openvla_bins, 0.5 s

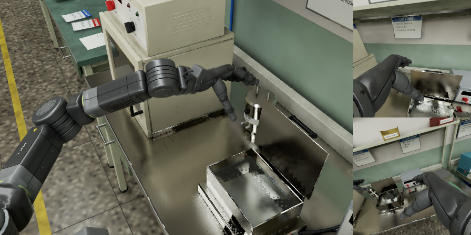R 47 176 416, 13 -2 99, 99 -5 -13, 96, tips 15 -12 123, 21 106 124, 4 106 125, -13 107 122, -28 104 102. L 166 -48 864, 70 62 34, -52 78 -36, 96, tips 15 12 123, 21 -106 124, 4 -106 125, -13 -107 122, -28 -104 102. Camera 907, -5 -76 -65

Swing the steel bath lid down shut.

129 128 128 128 128 128 255 128 128 128 128 128 128 128 128 128 128 128 128 128 128 128 194 144 102 214 144 165 255 128 128 128 128 128 128 128 128 128 128 128 128 128 128 128
